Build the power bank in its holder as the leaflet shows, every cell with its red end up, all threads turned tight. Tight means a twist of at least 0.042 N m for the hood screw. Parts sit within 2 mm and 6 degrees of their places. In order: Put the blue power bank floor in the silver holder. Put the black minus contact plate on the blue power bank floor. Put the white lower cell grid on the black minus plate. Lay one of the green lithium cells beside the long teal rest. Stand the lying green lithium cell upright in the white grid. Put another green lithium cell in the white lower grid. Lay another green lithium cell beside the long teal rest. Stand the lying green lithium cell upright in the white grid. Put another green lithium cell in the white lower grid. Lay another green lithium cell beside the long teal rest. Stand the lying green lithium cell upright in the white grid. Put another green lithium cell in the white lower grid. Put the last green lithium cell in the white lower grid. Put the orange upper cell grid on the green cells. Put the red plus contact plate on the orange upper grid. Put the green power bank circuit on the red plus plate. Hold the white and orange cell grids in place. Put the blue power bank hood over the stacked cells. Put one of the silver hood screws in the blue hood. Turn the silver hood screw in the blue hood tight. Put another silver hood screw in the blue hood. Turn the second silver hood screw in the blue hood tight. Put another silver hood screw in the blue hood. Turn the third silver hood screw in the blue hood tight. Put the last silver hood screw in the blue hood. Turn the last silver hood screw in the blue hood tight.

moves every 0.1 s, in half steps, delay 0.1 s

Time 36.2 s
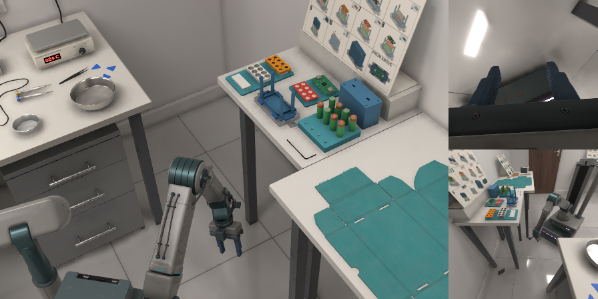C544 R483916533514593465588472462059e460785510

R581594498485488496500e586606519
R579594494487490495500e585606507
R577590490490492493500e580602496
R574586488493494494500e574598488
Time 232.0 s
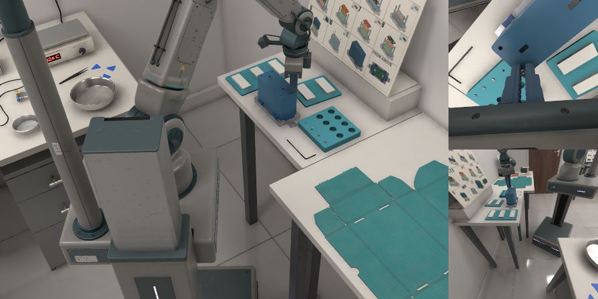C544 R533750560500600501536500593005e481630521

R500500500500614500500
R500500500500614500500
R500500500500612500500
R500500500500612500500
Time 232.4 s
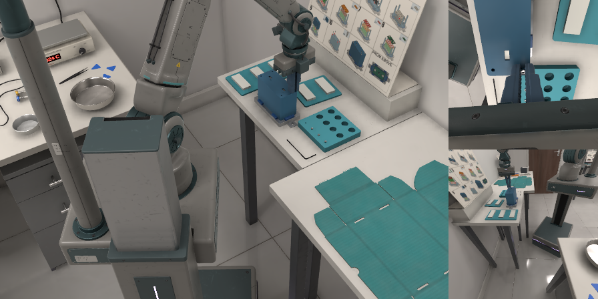C544 R533750560500600501593500537005e477632526

R500500500500614500500e471512533
R500500500500614500500
R500500500498612501500
R500500500500612500500
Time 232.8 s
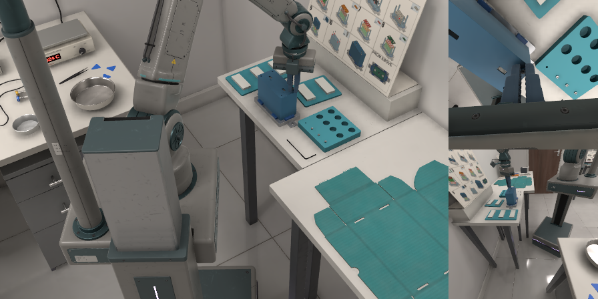C544 R532750560500600501590500457005e471634532

R500500500500614500500
R500500500500614500500
R500500500500614500500e473524537
R500500500500612500500
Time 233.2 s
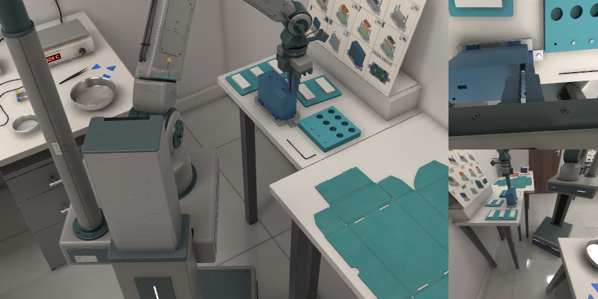C544 R532750560500600501529501404005e465638539

R500500500500612500500
R502500499500614500500
R502500499500614500500e474532534
R500500500498614501500
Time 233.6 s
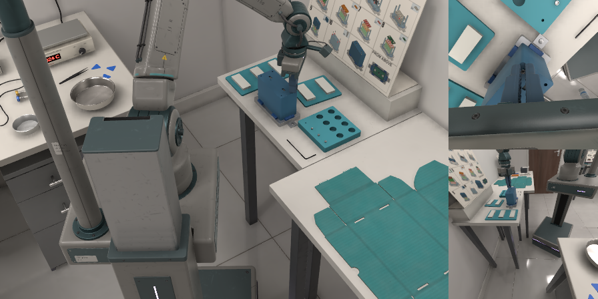C544 R532750560500600501450500414005e460644546

R500500500498612501500
R500500500500612500500
R500500500500614500500e477536531
R500500500500614500500
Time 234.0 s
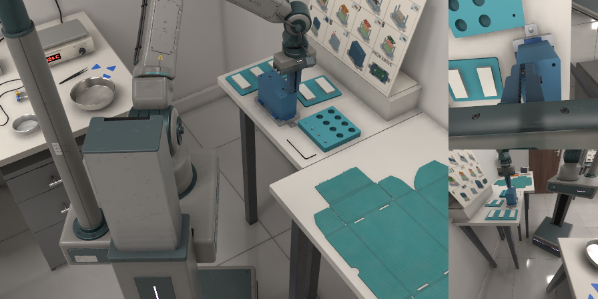C544 R532750560499600501402499478005e455651552

R500500500500614500500
R499500498500614500500
R500500500498612501500e481540526
R500500500498612501500
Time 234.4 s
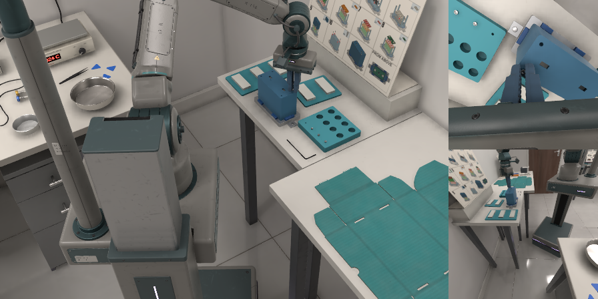C544 R532750560499600501418499557005e451658557

R500500500498614501500
R500500500500606500500
R500500500500568500500e491524513
hold
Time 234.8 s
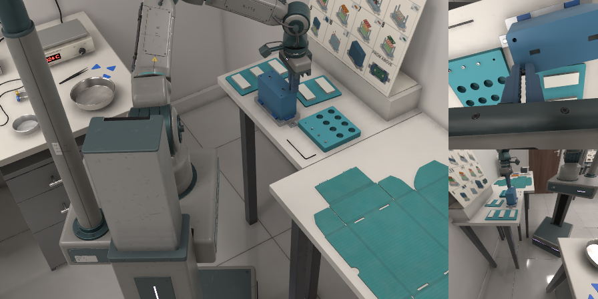C544 R533750560499600501480499598005e449665561

hold
R500498500500500500500
hold
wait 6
R500498500500454500510
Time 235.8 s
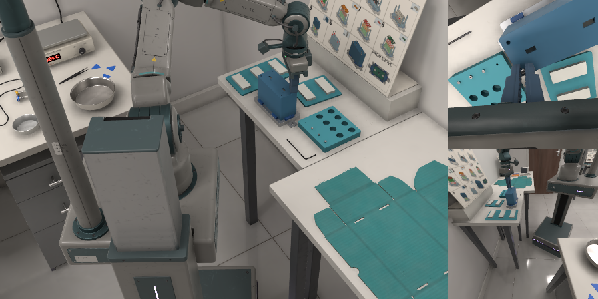C544 R533750560499600501485499599005e449665561

R500498500500408500506
R499498498500388500500e510464480
R499500498500386500500
R500500500500386500500e512466479
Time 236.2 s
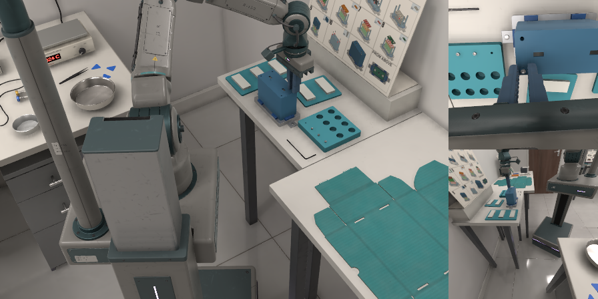C544 R533750560499600501430499571011e451658557

R500500500500386500500
R500500500500386500500
R500500500500386500500e517466475
R500498500502388499500
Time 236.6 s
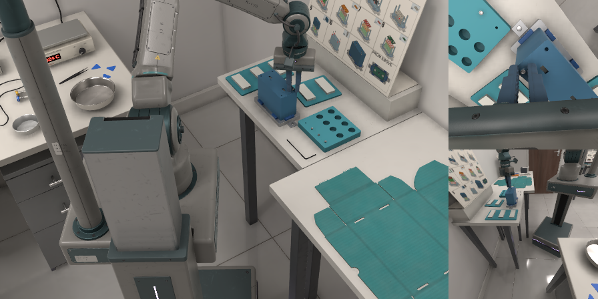C544 R533750560499600500400499496011e455651552

R498500501500388500500
R499498498500386500500e521468470
R502500499500386500500
R500500500500386500500
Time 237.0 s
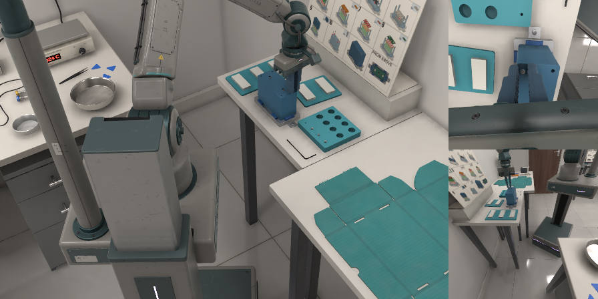C544 R532750560500600500435500424011e460644546

R500500500500386500500
R500498500501386502500e525476468
R500498500501388502500
R500500500500388500500
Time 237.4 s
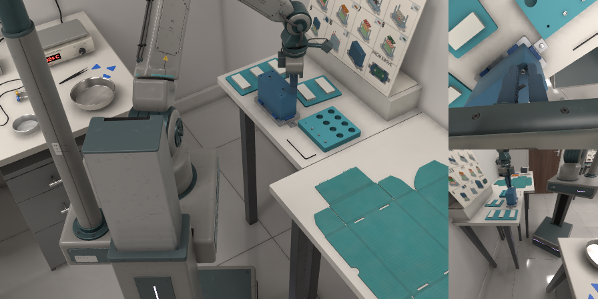C544 R533750560499600500512501401011e465638539

R500500500500386500500
R500500500500386500500
R501500502500386500500e522484472
R500500500500386500500
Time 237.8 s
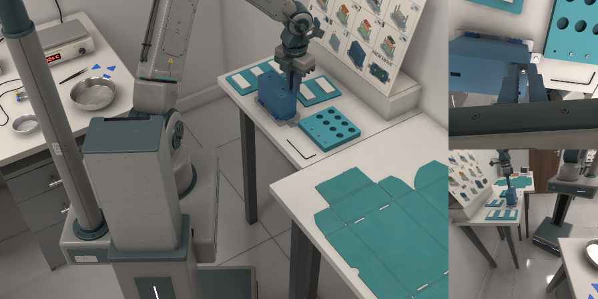C544 R533750560499600500581501441011e471634532

R498498501500388500500
R500498500502388499500
R500500500502386499500
R500500500500386500500e522492476
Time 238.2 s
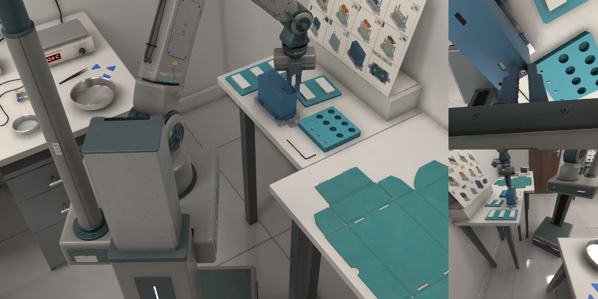C544 R533749560500600501598500520011e476631526

R500500500500386500500
R500500500500388500500
R500500500500388500500
R500498500500386500500
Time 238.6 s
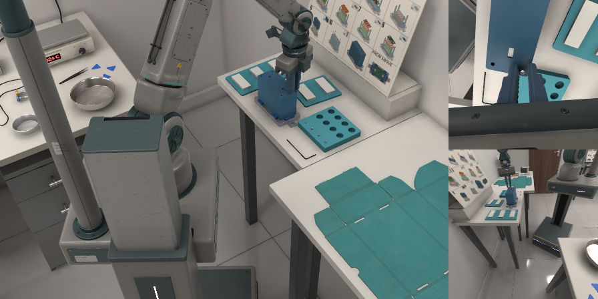C544 R533750560500600501552500585011e482630520

R500500500500386500500
R500500500500388500500
R500500500500394500500
R500500500500432500500
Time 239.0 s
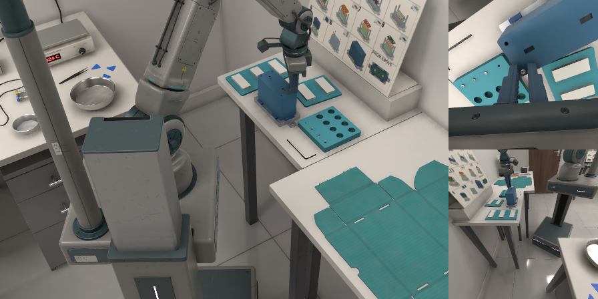C544 R533749560500600500473500596011e487630515

R500500500
hold
R500500500500500500500
hold
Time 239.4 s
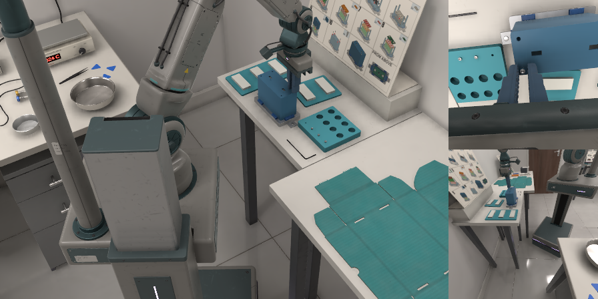C544 R533749560500600500454500589011e488630514

hold
hold
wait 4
R500502500500546500489
R500502500500592500500
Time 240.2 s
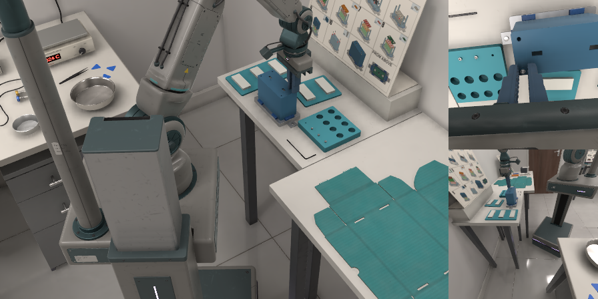C544 R533749560500600500456500590011e487630515

R498500501502612499500
R498500501502614499500
R498500501500614500500
R500500500500612500500
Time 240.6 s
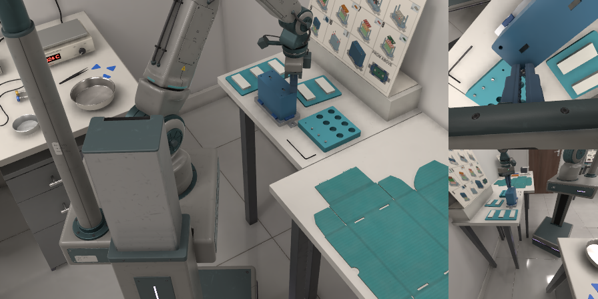C544 R533750560500600501535499594005e482630520

R500500500500612500500e472506531
R500500500500614500500
R500500500500614500500
R500500500500614500500
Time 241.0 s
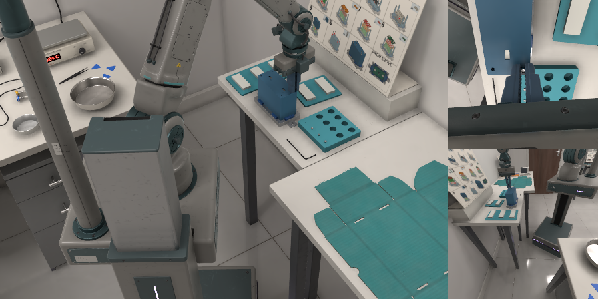C544 R533750560500600501593500538005e477631525

R500500500500612500500
R500500500500612500500
R500500500500614500500e472516535
R500500500500614500500
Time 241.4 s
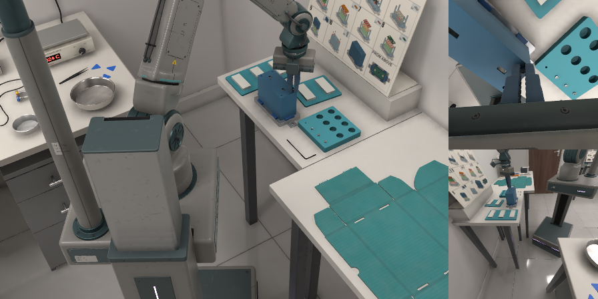C544 R532750560500600500591500458005e471634532

R500500500500612500500
R500500500500612500500
R502500499498614501500
R500500500498614501500e471526538
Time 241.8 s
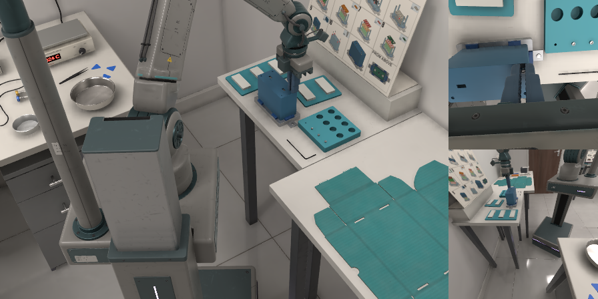C544 R532750560500600500531500405005e466638538

R500500500500614500500
R502500499499612498500
R502500499499612498500
R501500497500614500500
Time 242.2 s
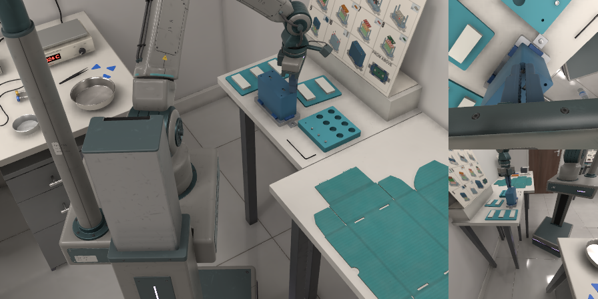C544 R532750560499600500451500413005e460643545

R499500498500614500500e474534534
R500500500498614501500
R500500500498612501500
R499500498500612500500
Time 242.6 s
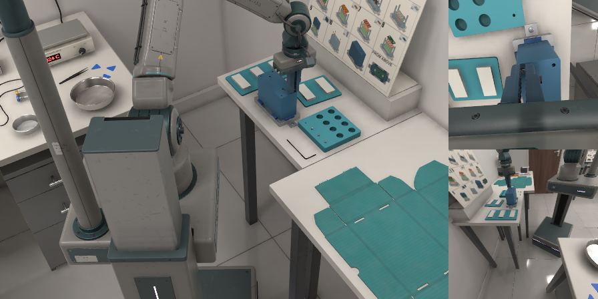C544 R532750560499600500403499477005e456650552

R499500498499614498500e478536528
R499500498497614499500
R500500500498614501500
R502500499500612500500e484538523
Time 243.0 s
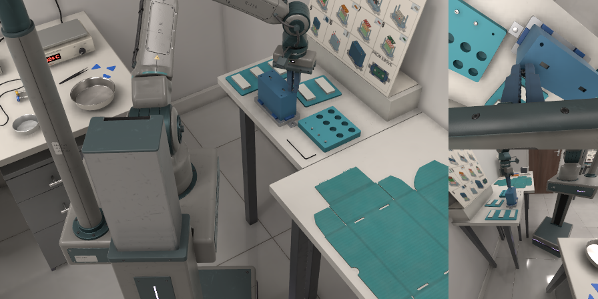C544 R532750560499600500417499556005e452657557

R500500500500612500500
R500498500500606500500
R500498500500568500500
R500498500500526500500
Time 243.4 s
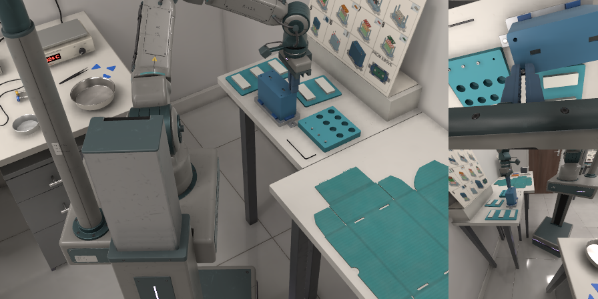C544 R533750560499600501479499598005e449663560

hold
hold
hold
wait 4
R500498500500454500510e500492496
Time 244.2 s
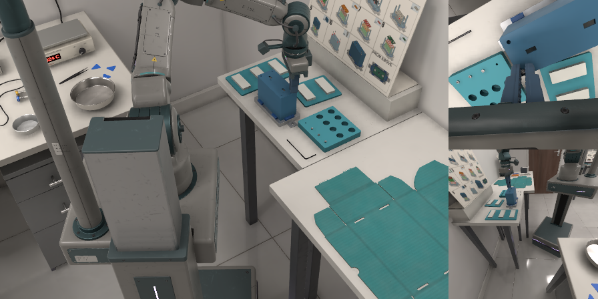C544 R533750560499600501484499599005e449663560

R500498500500408500506
R500498500500388500500
R499500498500386500500e512464479
R499500498500386500500
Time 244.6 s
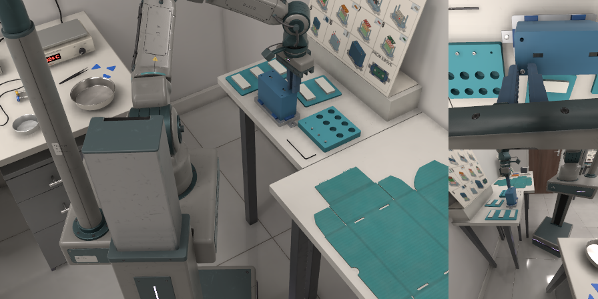C544 R533750560499600501429499570011e452657557

R500500500500386500500
R500498500500386500500e517464475
R500500500500386500500
R498500501500386500500
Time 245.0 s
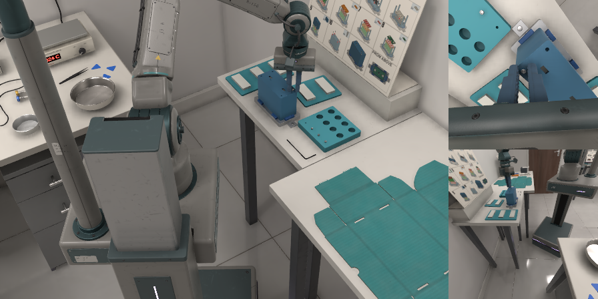C544 R533750560499600500400499495011e455650551

R500500500500386500500e520468471
R499498498500386500500
R500500500500386500500
R500500500501386502500e525472468
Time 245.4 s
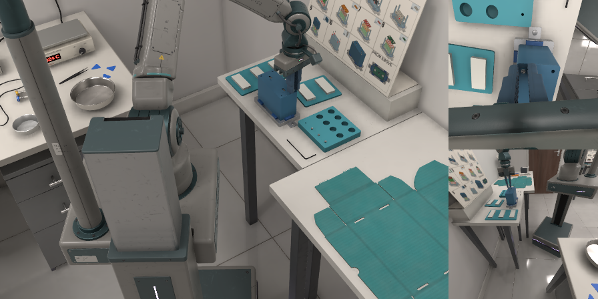C544 R532750560500600500436500423011e460643545

R502500499501386502500
R500498500500386500500
R500498500502386499500
R500500500500386500500e524480471
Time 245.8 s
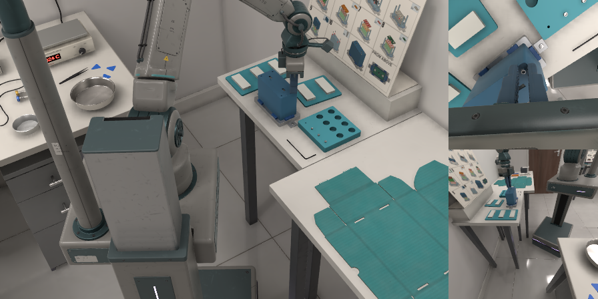C544 R532749560500600500514500401011e466637538

R500500500500386500500
R500500500500386500500
R500498500500386500500
R500500500500386500500
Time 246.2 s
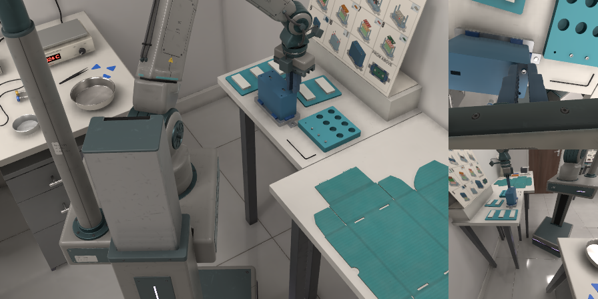C544 R533750560500600500583500444011e472634531

R500500500500386500500e523488474
R500500500500386500500
R500498500500386500500
R500498500500388500500
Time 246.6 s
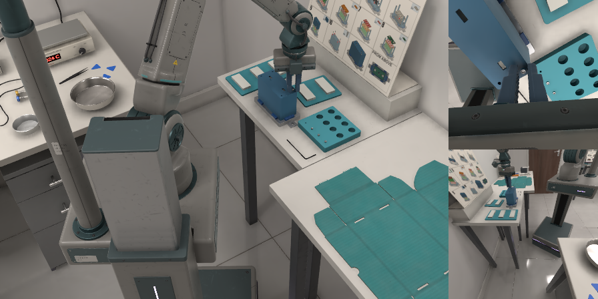C544 R532750560500600500597500523011e477631525

R500500500500388500500
R500500500500386500500
R500500500500386500500e522496476
R500500500500386500500
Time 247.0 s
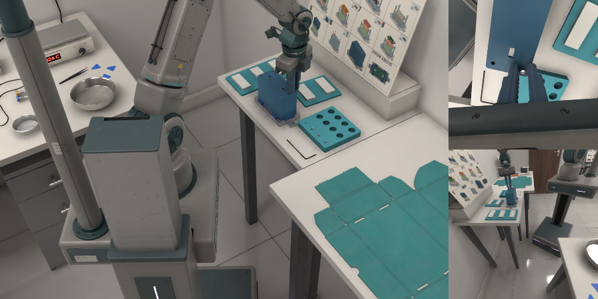C544 R533749560500600500549500587011e482630520

R498500501500386500500
R500500500500386500500
R500500500501394502500
R501500502501432502500e524502476
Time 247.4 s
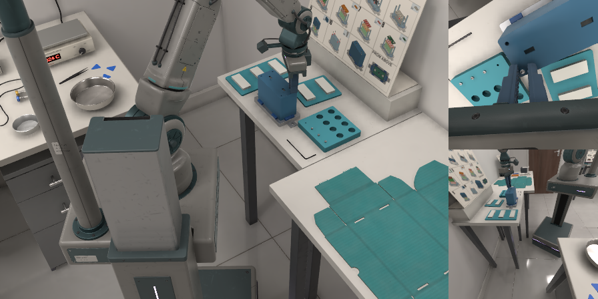C544 R532749560500600500469500595011e487630514

R500500500500474500500
hold
hold
hold
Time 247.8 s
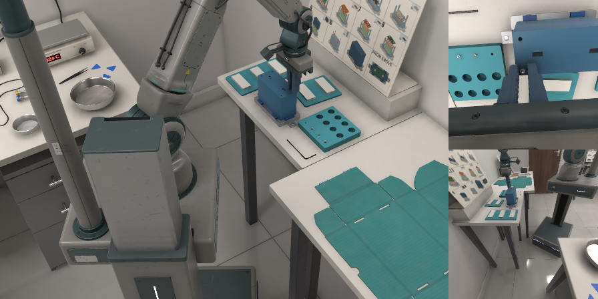C544 R532749560500600500450499587011e489630513

hold
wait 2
R502502499
hold
R500500500
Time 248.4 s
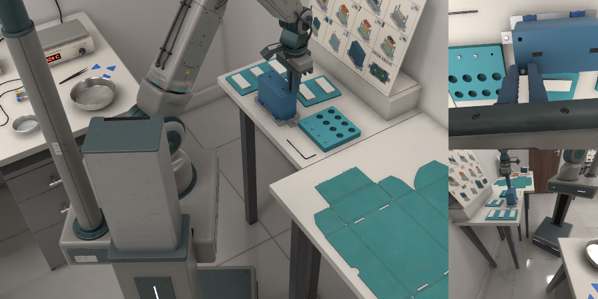C544 R533750560500600501451499587011e489630513

hold
R500500500500524500489
R500500500500568500500
R500500500500602500500
R500500500500614500500
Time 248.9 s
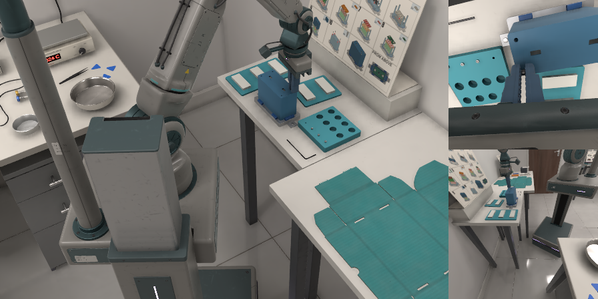C544 R533750560499600501480499598005e487630515

R500500500500614500500
R500500500500614500500
R500500500500614500500
R500500500500614500500
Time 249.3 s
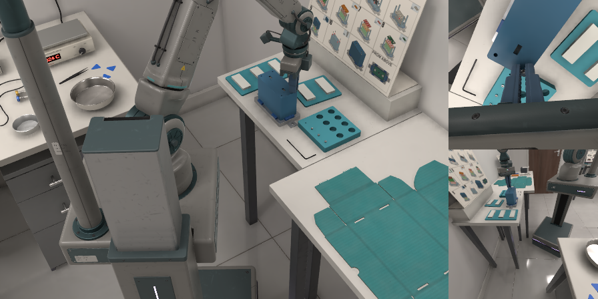C544 R533750560500600501559500581005e482630520

R500500500500614500500
R500500500500614500500e471508533
R500500500498612501500
R500500500498612501500
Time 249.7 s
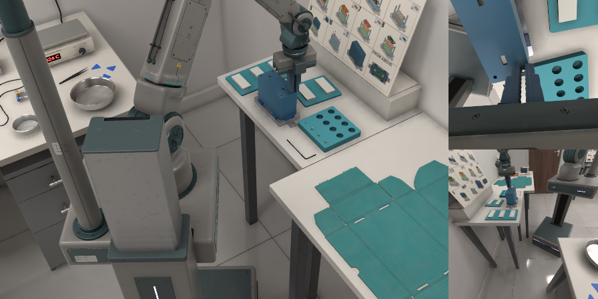C544 R533750560500600501599500511005e476632526

R500500500500614500500
R500500500500614500500
R500500500500614500500
R500500500500614500500
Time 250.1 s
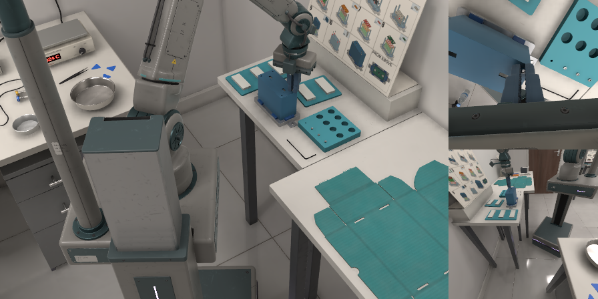C544 R533750560499600501575501434005e471634532

R500500500498614501500e470520536
R499500498498614501500
R500500500500614500500
R499500498500614500500
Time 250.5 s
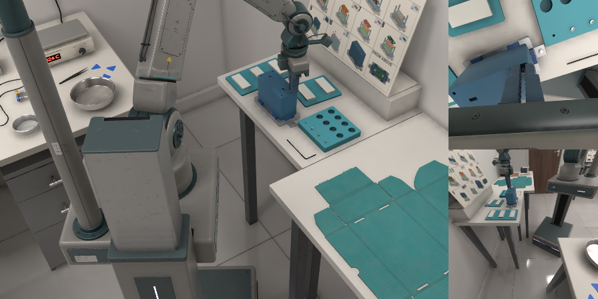C544 R532750560499600500502500400005e465638539

R502500499498612501500
R502500499498614501500e471530538
R500500500499614498500
R499500498499614498500
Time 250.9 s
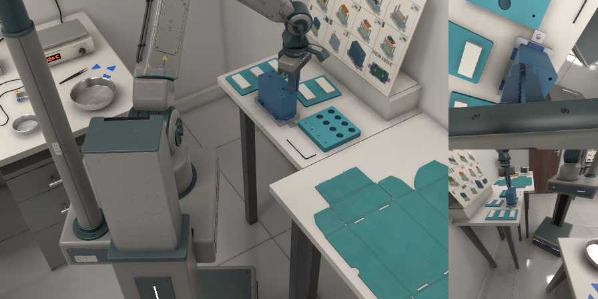C544 R533750560499600500428499431005e460644546

R500500500500614500500
R502500499500614500500
R500500500500614500500e475538532
R500500500498614501500
